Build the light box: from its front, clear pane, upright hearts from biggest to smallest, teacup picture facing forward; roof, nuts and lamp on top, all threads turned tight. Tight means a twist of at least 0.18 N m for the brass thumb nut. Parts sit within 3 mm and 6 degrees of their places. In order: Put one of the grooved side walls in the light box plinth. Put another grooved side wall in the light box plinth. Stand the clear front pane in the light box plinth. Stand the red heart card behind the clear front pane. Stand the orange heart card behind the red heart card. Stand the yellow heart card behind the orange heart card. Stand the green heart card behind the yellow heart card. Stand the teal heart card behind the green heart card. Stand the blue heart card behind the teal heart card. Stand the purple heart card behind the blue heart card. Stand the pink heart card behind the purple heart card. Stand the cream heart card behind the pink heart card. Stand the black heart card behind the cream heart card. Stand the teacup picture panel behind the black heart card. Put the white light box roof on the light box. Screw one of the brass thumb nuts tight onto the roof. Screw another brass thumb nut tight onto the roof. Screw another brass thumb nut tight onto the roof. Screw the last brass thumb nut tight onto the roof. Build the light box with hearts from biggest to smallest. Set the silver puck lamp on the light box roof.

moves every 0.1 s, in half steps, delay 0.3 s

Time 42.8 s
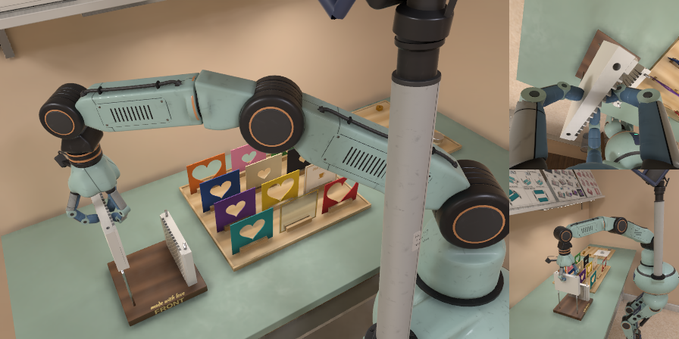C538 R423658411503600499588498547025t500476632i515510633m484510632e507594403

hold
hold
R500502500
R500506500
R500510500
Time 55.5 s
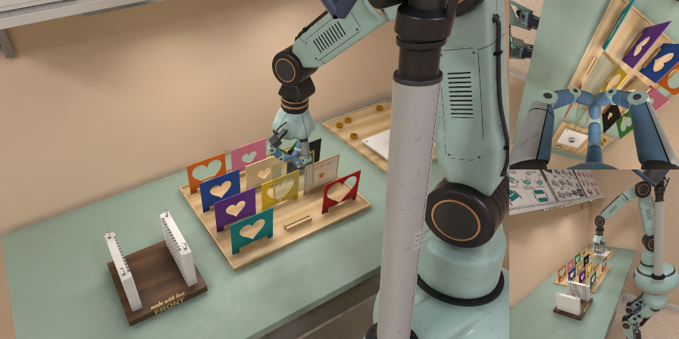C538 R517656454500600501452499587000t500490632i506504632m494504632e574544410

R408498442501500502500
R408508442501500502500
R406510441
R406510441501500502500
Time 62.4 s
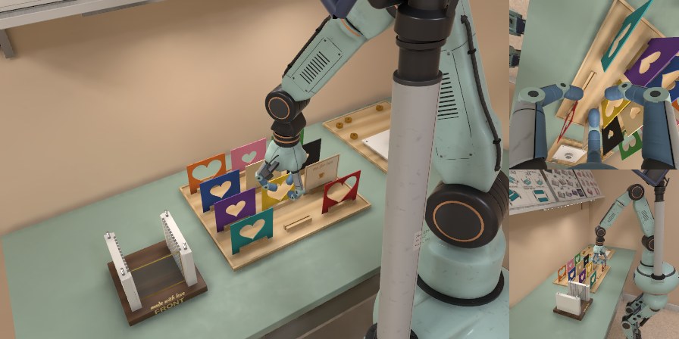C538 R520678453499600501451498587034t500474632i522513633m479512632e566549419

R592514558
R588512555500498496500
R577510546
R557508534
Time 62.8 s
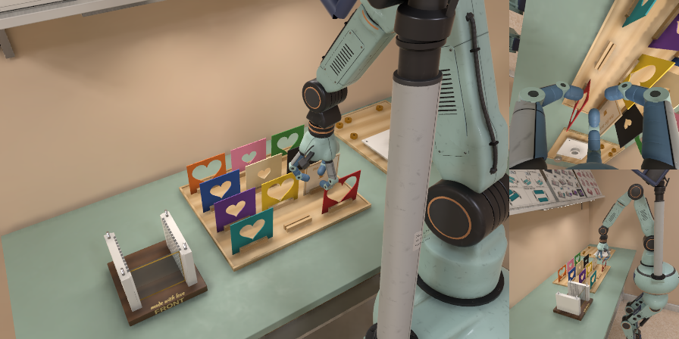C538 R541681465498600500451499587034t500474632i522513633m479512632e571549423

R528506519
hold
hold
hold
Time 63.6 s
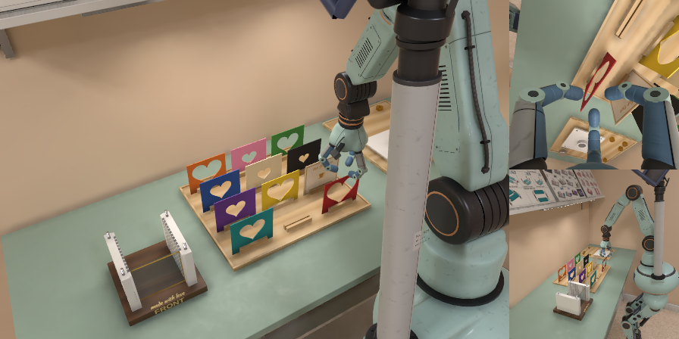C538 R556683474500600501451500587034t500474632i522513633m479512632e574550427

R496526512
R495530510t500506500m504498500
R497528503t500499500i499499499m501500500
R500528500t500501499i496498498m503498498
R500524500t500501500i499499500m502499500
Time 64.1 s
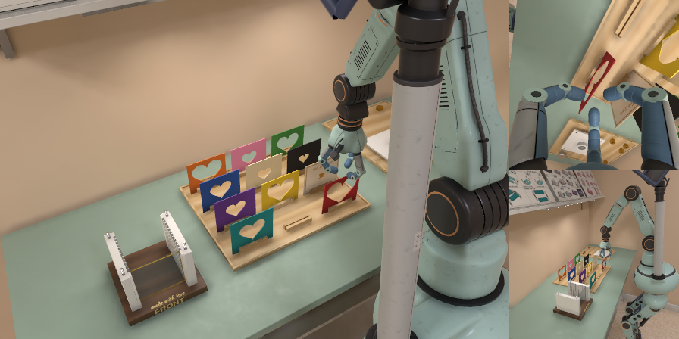C538 R555686475500600500451500587028t500478632i519511633m481511632e573552430

R500514500t500502499i496498498m504498498
Rt500505497i493496496m507496496
Rt500501499i498499499m501499499
Rt500503499i496498498m504497498
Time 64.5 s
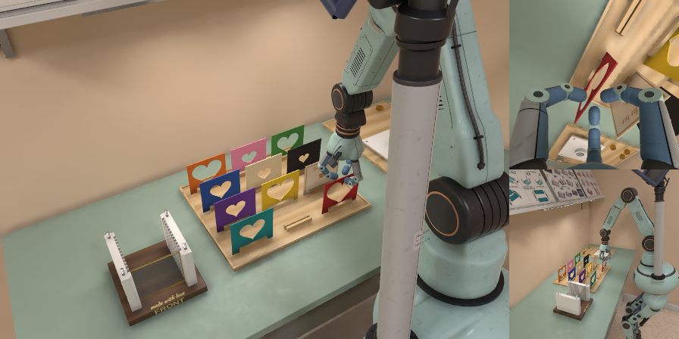C538 R555692476500600500451500587022t500480632i516509632m484510632e571555435

Rt500502502i499499503m501499503
Rm501499503
Rt500503502i499499503m501499503
Rt500504501i497498501m503498501
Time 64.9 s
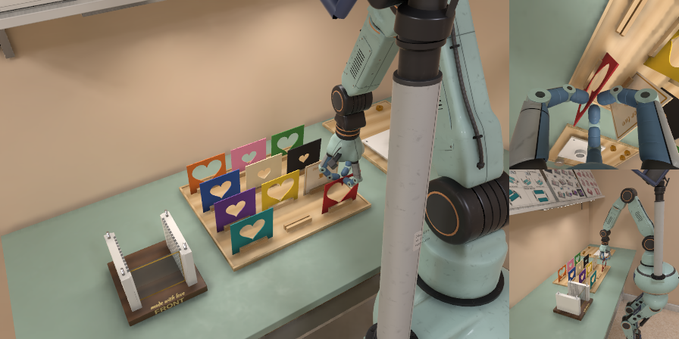C538 R555693476500600500451500587013t500483631i511507630m488507629e571555436

Rt500504500i496498500m504498500
Rt500505500i495498500m504498500
Rt500502500i495498500m504498500
Rt500499500i500500499m504497500
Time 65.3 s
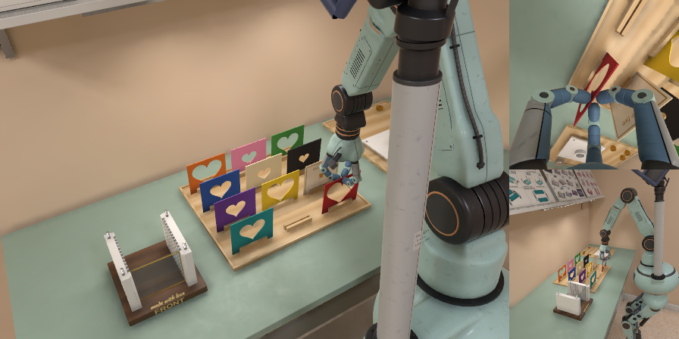C538 R555693476500600500451500587007t500487633i509505633m490506633e571555436

Rt500501499i499498499m501499499
Rt500505497i495496496m504497496
Rt500508495i490494492m508495492
Rt500509494i489493491m510494491
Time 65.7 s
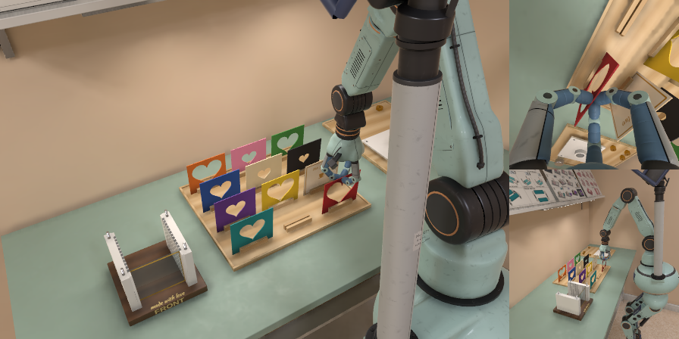C538 R555692476500600500451500587003t500488633i507505633m493504634e571555435

hold
hold
R500476500
R499450498
R491430493
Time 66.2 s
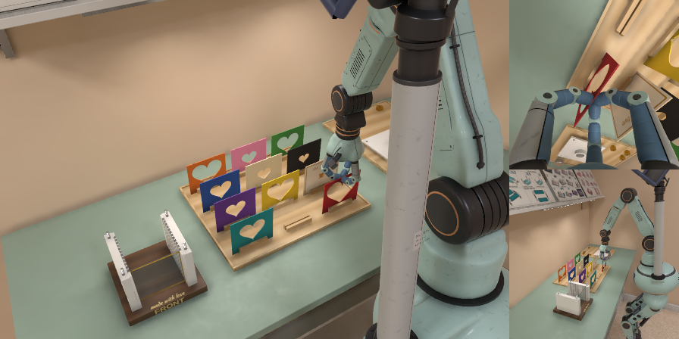C538 R555693476500600500451500587000t500490632i505504632m494504632e571555436

R478420487t500508495
R457420475
R437432463
R423446454501500502500
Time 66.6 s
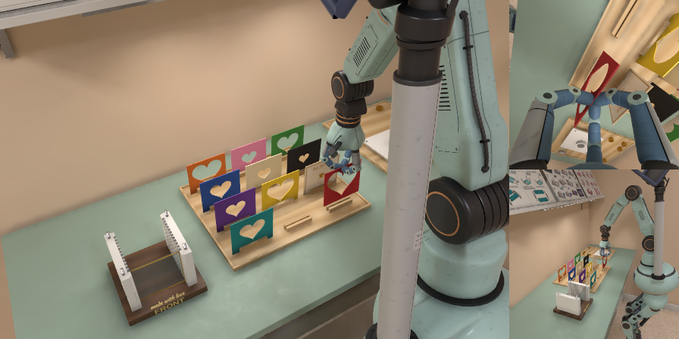C538 R554681475500600500451500587000t500490632i505504632m494504632e573551428

R417458450
R413468449
R408474449
R408480449
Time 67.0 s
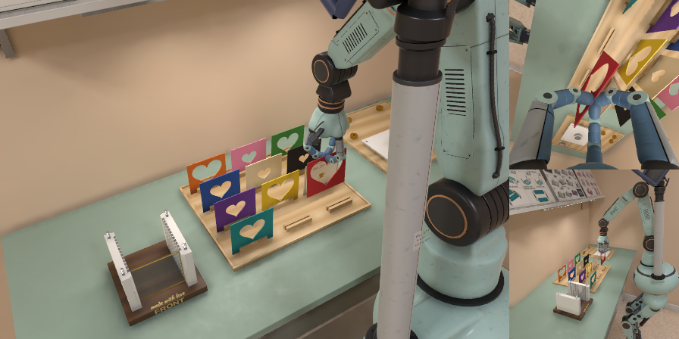C538 R537666465500600501451499587000t500490632i505504632m494504632e576545413

R408482447501502502500
R407484445
R410484446
R410486446499500503500
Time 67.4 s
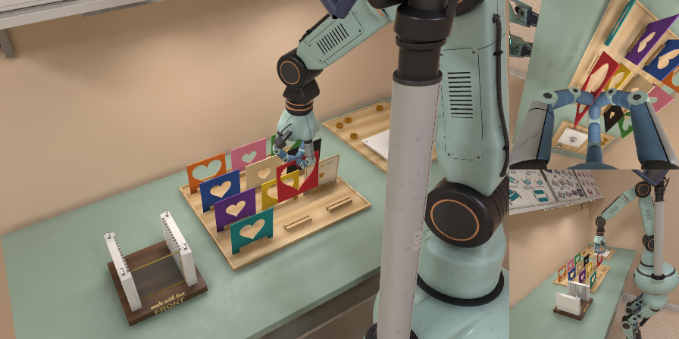C538 R520661455500600501452499588000t500490632i505504632m494504632e574545412

R407486445500500504500
R407486445
R410486446501500502500
R410488446
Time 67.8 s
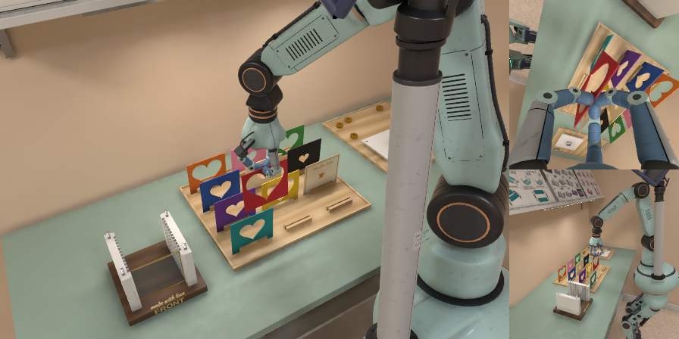C538 R498657442499600502452497588000t500490632i505504632m494504632e565547411

R408488447501500502500
R410490446
R410494446
R407496445501500502500
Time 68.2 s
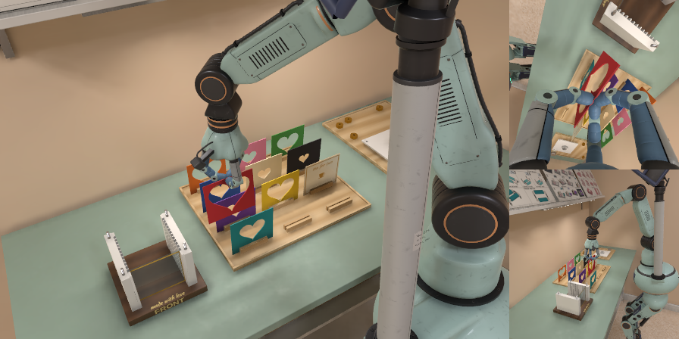C538 R481655432499600503452496588000t500490632i505504632m494504632e556550410

R410498446
R410500448
R412502447501500504500
R428502456
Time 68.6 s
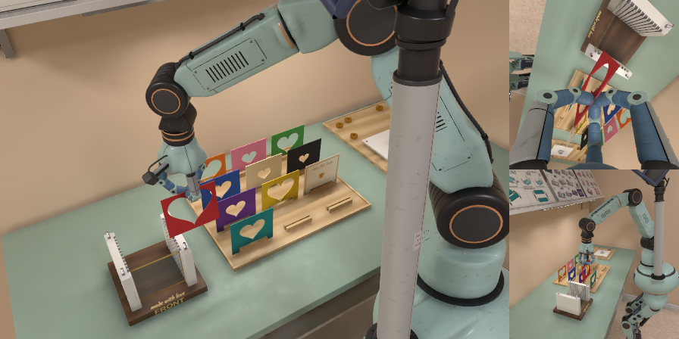C538 R461653420498600504452496588000t500490632i505504632m494504632e543556408

R445502467
R470502483
hold
hold
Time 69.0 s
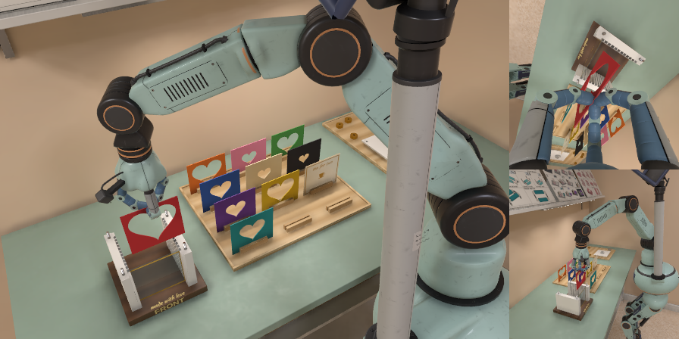C538 R444653410497600505452494588000t500490632i505504632m494504632e529565403

hold
hold
hold
hold
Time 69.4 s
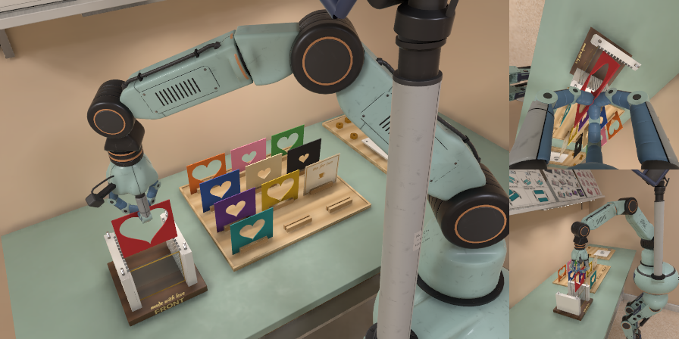C538 R441653409497600505452494588000t500490632i505504632m494504632e526568402

R495516498502500493500
R490530495506500487500
R490532495
R495524498
R500514500
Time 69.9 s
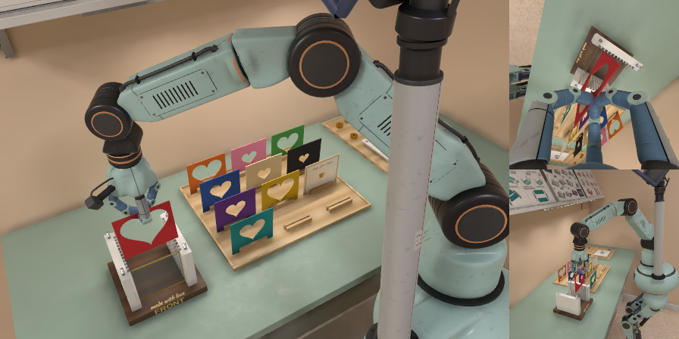C538 R441656408500600506452495588000t500490632i505504632m494504632e525569402

R500512500
R497510499
R495510498
R497510497
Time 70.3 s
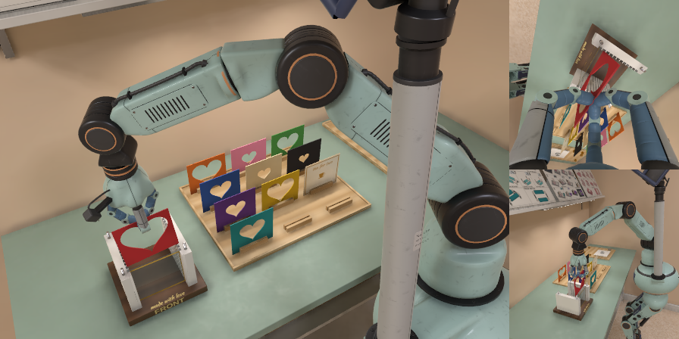C538 R440660408502600507452495588000t500490632i505504632m494504632e521573401

R499512498
R505522502497500503500
R508534505496500508500
R509548507496500508500
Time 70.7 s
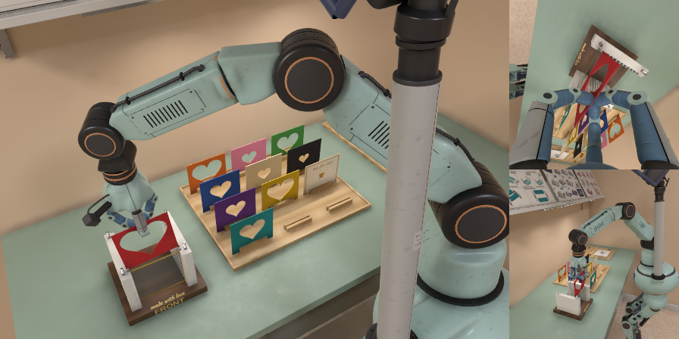C538 R439663408502600507452495588000t500490632i505504632m494504632e520574401

R508560504496500508500
R505568502
R502562499
R500548500
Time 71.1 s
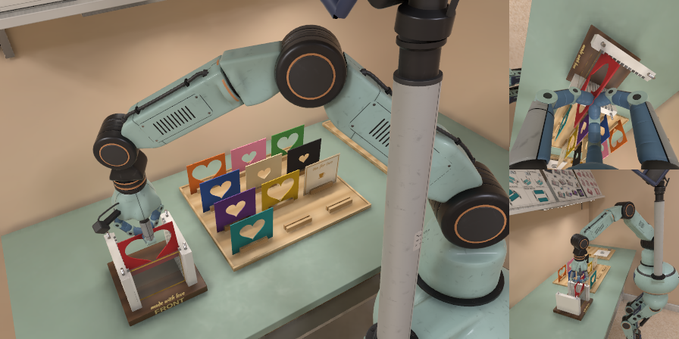C538 R440671408498600505452495588000t500490632i505504632m494504632e521573403

R500536500
R500520500
R500510500
R500504500
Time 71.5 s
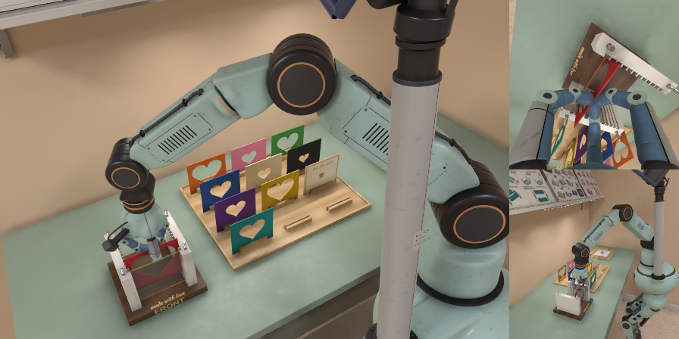C538 R441683409497600504453495588000t500490632i505504632m494504632e518577404

R500502500
hold
hold
Rt500504497i495496496m505497496
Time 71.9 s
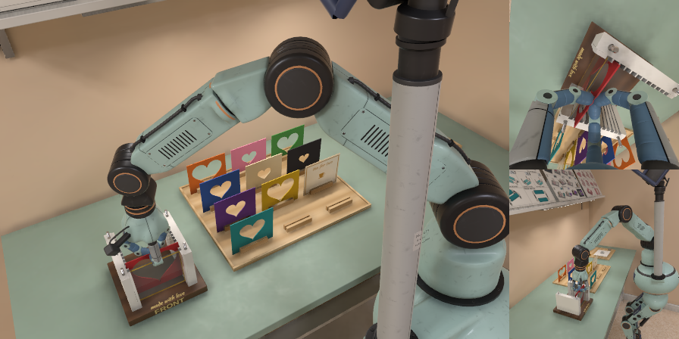C538 R441685408497600504453495588000t500490632i505504632m494504632e517578404

R500494500t500500499i499500500m501500500
R501476502t500498500i502501500m498501500
R502456506t500496500i504502500m496502500
R506446528t500489501i511506500m491505500
R511444553t500482501i514508500m487507500
R518458578497500499500t500484500i513507500
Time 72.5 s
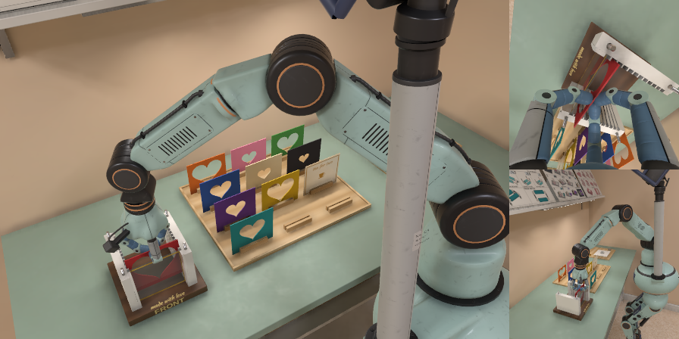C538 R441682409497600504452494588003t500488632i507505633m493505632e518577404

R522474594t500494499i508504500m492504500
R523492602499500498500t500501499
R524506600499500498500t500504500
R525514602
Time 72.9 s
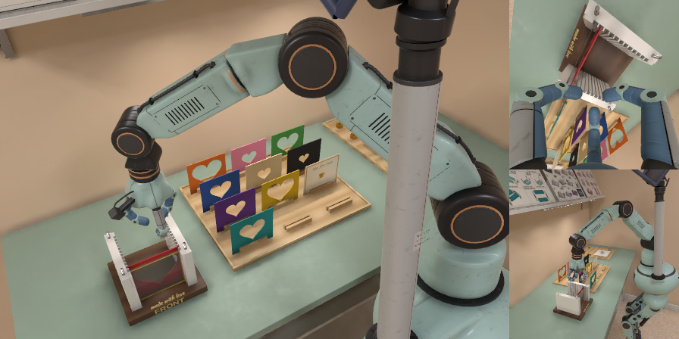C538 R444672422497600503452495588033t500471633i520512632m481511632e523573408

R523516602499498498500
R522518601
R525518602499500498500
R525520602499500498500
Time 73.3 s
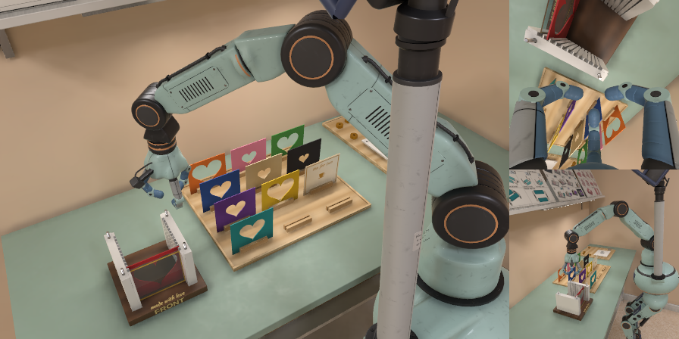C538 R450673447498600502452497588034t500474633i522513633m478512632e526575421

R522518601
R524520600499500498500
R524520600
R524520600
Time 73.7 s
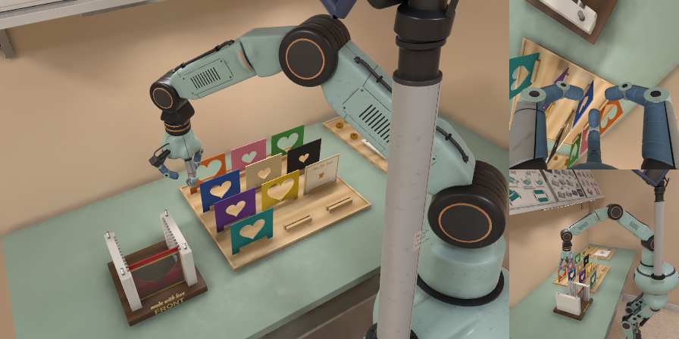C538 R455677469499600501452499587034t500475633i522513633m478512632e526581431

R523520598500498500500
R519516580
R514512561
R507506531
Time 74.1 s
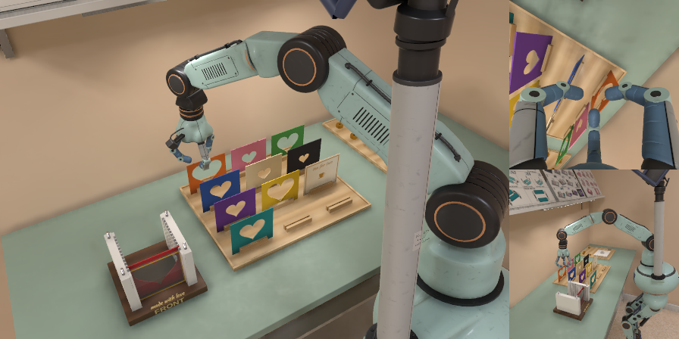C538 R460682490500600500451500587034t500475633i522513633m478512632e526590442

hold
hold
hold
R500500500
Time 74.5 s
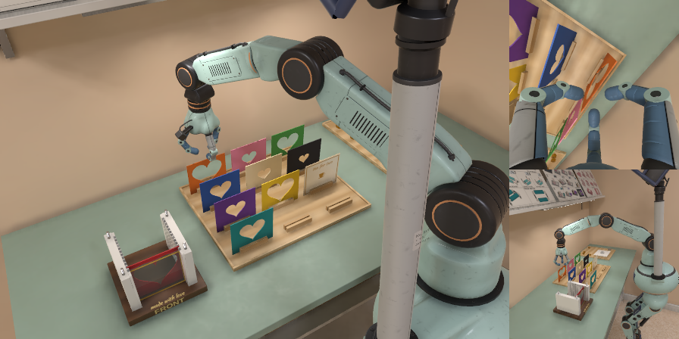C538 R462683498499600500451500587034t500475633i522513633m478512632e527595446

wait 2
R496514508499500498500t500505500i496497500m504498501
R492526514
R493532511500502500500t500505500i496497500
R498528505t500504500i496498500m504498500
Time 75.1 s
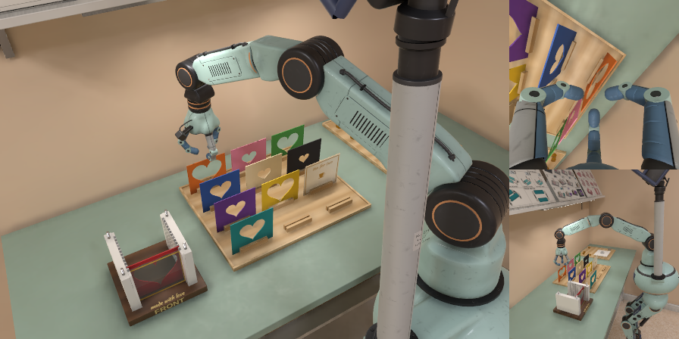C538 R462683498499600500451500587034t500475633i522513633m478512632e527595446

R501526502t500500499i497499499m503498498
R500524500t500502500i498499500m502499500
R500514500t500501499i496498498m504498498
Rt500499500i500500501m500500501
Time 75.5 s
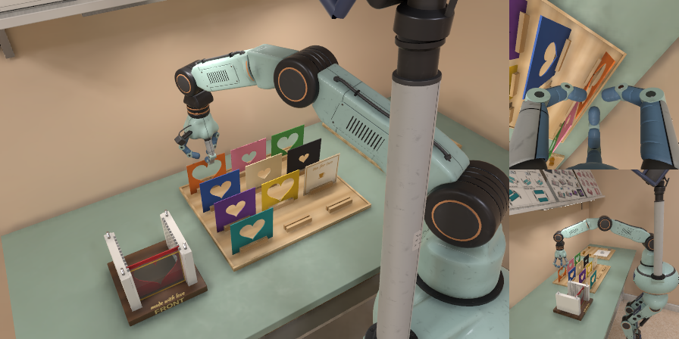C538 R461690500500600500452500587023t500481633i517510633m483510633e525602448

R500500500t500501500
hold
Rt500505500i496497500m504497500
Rt500505500
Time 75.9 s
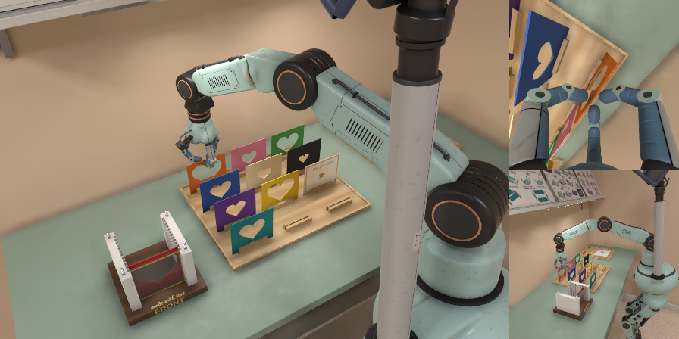C538 R461692500500600500451500587020t500481632i515509632m485509632e525603448

hold
Rt500504500i495497500m505497500
Rt500504500i496498500m504498500
Rt500504500i496498500m504498500
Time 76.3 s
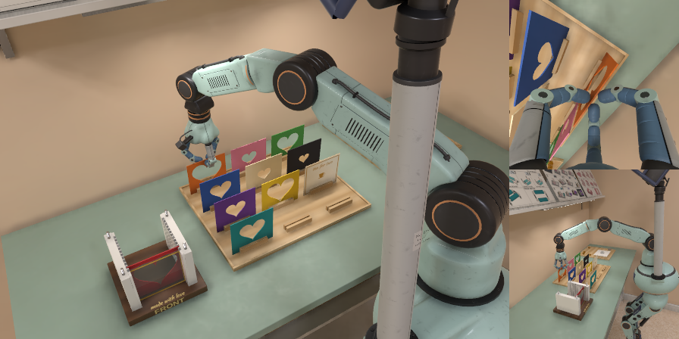C538 R461692500500600500451500587011t500486632i512507633m488507633e525603448

Rt500504500i495497500m505497500
Rt500499500i499500500
Rt500501499i498499498m502499498
Rt500504497i495497495m505497495
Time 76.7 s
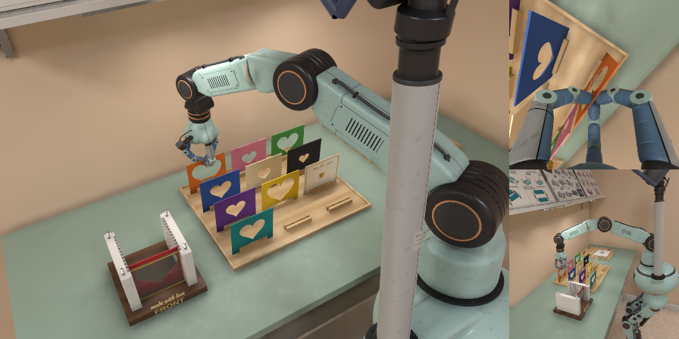C538 R461692500500600500451500587004t500489633i508505633m492505633e525603448

Rt500508495i491494492m509495492
Rt500508494i490494491m510494491
Rt500508495i490494492
hold
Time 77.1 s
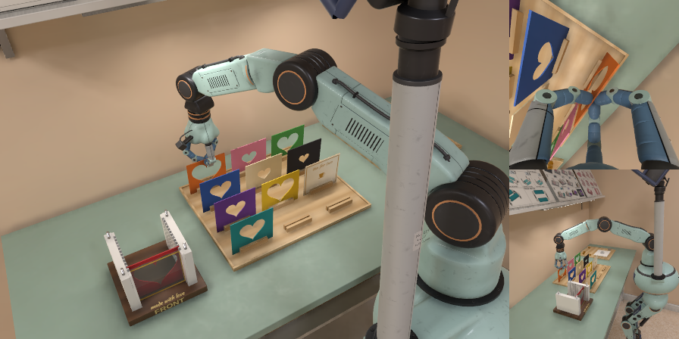C538 R461692500500600500451500587002t500490632i507504632m493504633e525603448

hold
R500478500
R499452498
R499428492
R495414481
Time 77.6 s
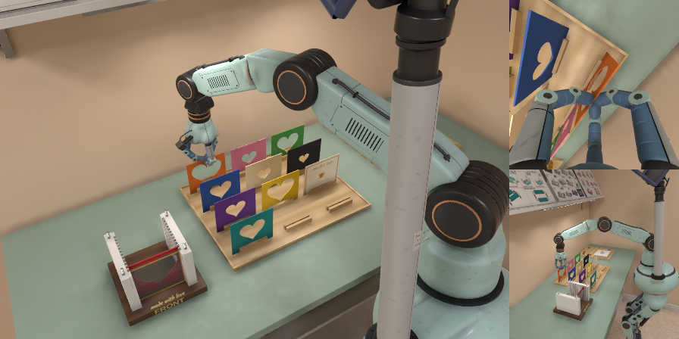C538 R461692500500600500451500587000t500490632i506505631m494505632e525603448

R489414459
R485424437
R482438422
R479448414502500499500
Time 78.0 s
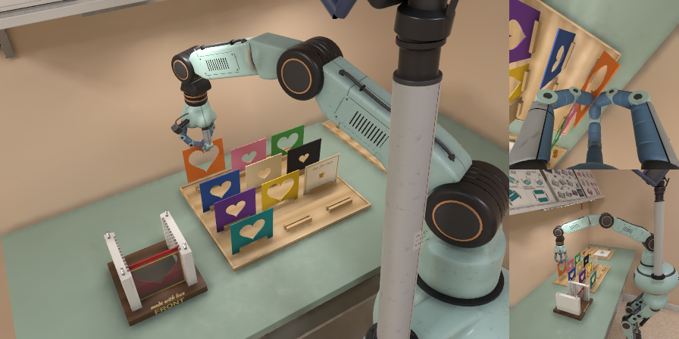C538 R460674496500600500451500587000t500491632i506505631m494505632e527592444

R477456410
R476460407
R477464404500502500500
R477468404
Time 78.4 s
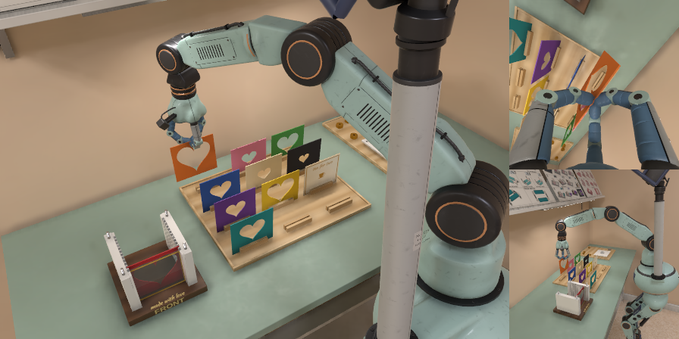C538 R455662478500600502451499587000t500491632i506505631m494505632e528580434

R477474404501500502500
R477480402
R476486400
R474492401501500502500
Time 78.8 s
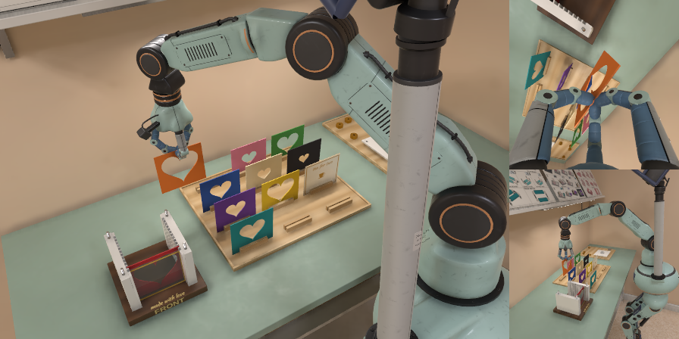C538 R451656459500600502452498588000t500491632i506505631m494505632e528574426

R475496398
R475496398
R476500400502500499500
R478502406
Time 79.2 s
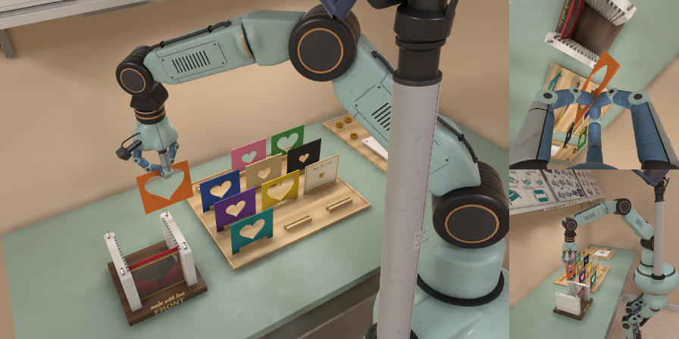C538 R446653438498600503452496588000t500491632i506505631m494505632e528570416

R480502418
R487502441
R493502469
hold
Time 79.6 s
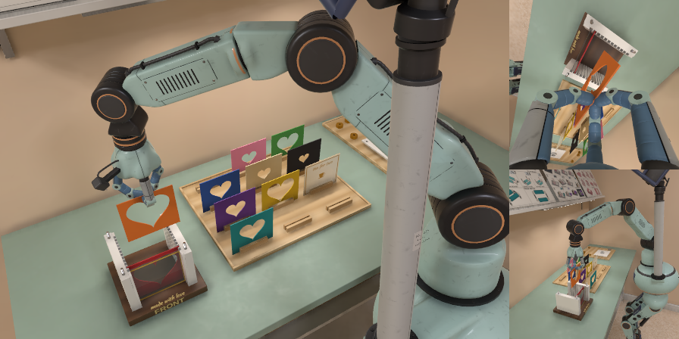C538 R441653417499600505452495588000t500491632i506505631m494505632e525569407

hold
hold
R500500500
hold
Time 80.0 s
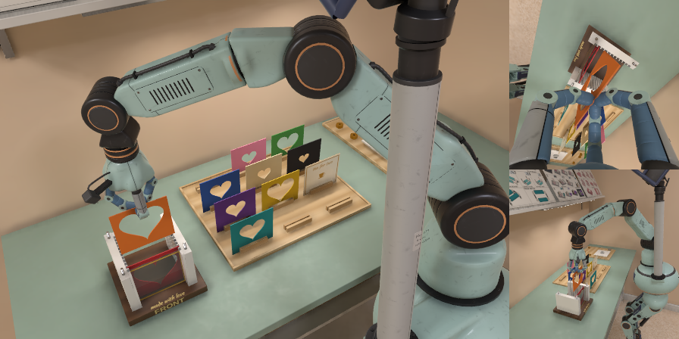C538 R439653411499600505452495588000t500491632i506505631m494505632e524570403

hold
R495518498504502494500
R492534495507502489500
R493534494505500492500
R497522499
R503514501
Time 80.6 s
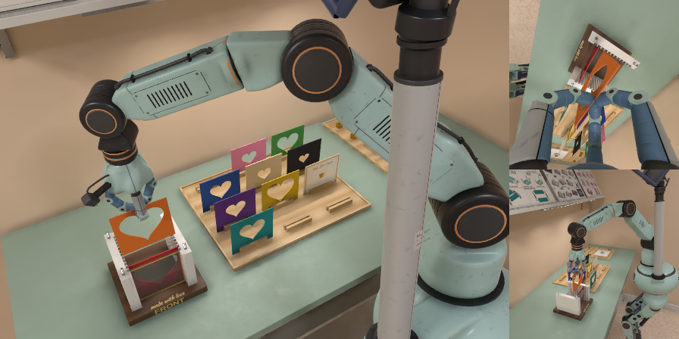C538 R439656411501600506453495588000t500491632i506505631m494505632e523571403

R503512501
R497510497
R492510496
R495510498
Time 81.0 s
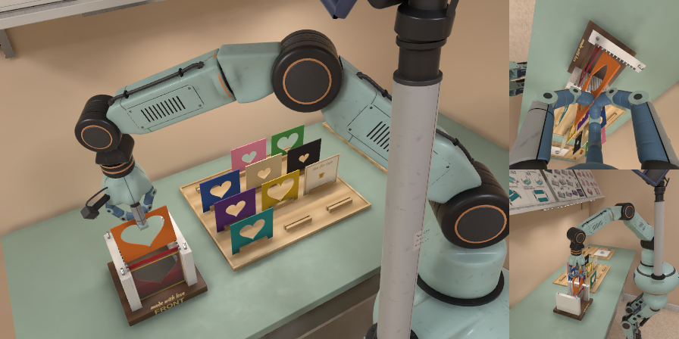C538 R438660410504600508452495588000t500491632i506505631m494505632e519575402

R500514500
R505522502498500505500
R510534505495500508500
R510548505495500508500
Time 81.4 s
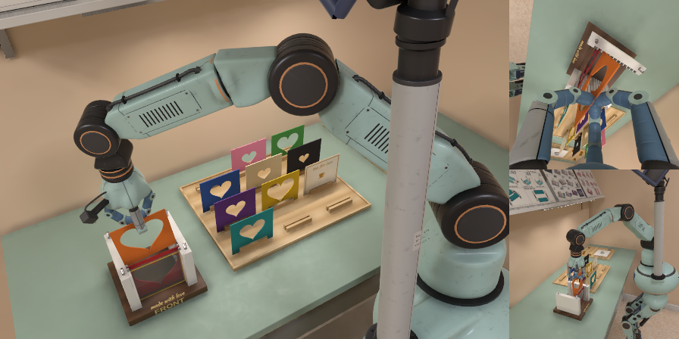C538 R437663410504600508452495588000t500491632i506505631m494505632e518576402

R508562504496500508500
R503566501
R502562499
R500548500
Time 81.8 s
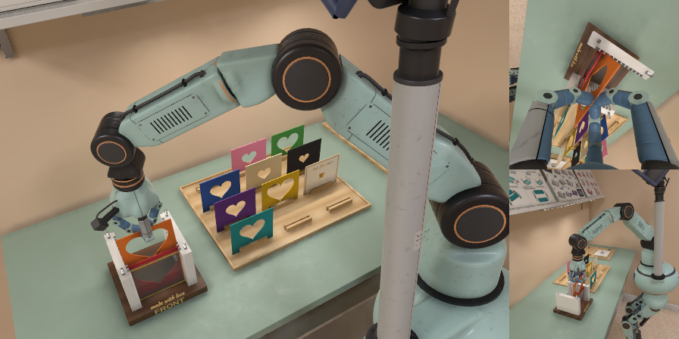C538 R439673411498600505453495588000t500491632i506505631m494505632e519575404

R500534500
R502522499
R502512499
hold
